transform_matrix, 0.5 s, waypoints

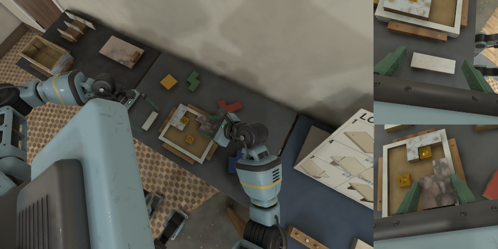R 557 -56 57, -1 73 -69, 100 1 0, 58. L 468 177 42, -2 -69 -72, -100 2 1, 105. Base. Camera 370 -159 746, 21 24 -95, 52 -85 -10
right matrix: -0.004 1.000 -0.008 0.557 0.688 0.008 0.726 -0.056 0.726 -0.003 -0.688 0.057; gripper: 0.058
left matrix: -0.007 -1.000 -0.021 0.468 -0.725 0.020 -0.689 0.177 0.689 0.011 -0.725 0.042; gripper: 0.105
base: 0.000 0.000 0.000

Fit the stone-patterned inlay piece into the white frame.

right matrix: -0.004 1.000 -0.007 0.555 0.688 0.008 0.726 -0.057 0.726 -0.002 -0.688 0.052; gripper: 0.049
left matrix: -0.007 -1.000 -0.023 0.466 -0.731 0.020 -0.682 0.177 0.682 0.012 -0.731 0.032
